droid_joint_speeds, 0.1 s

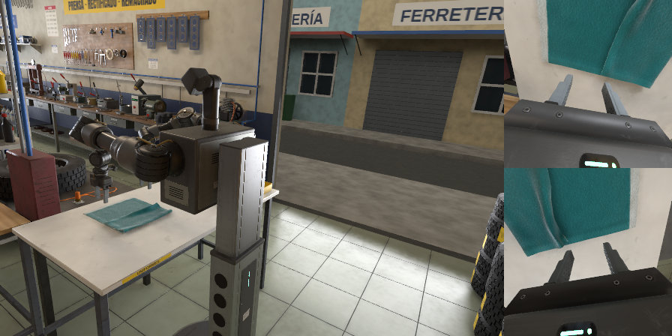R joints 99 10 -125 71 -59 16 64, 627 -158 121, 6 0 -100, 100 0 6, 56. L joints 99 2 -126 66 -59 19 67, 628 102 122, 6 0 -100, -100 0 -6, 55. Torso joints 769. Base. Camera -719 913 757, 50 -81 -29, -84 -54 7

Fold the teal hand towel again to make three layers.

[0.05, 0.05, 0.05, 0.19, -0.02, -0.09, 0.10, 0.49, 0.06, 0.09, 0.06, 0.23, 0.00, -0.12, 0.09, 0.50, 0.000, 0.189, 0.000, 0.01]
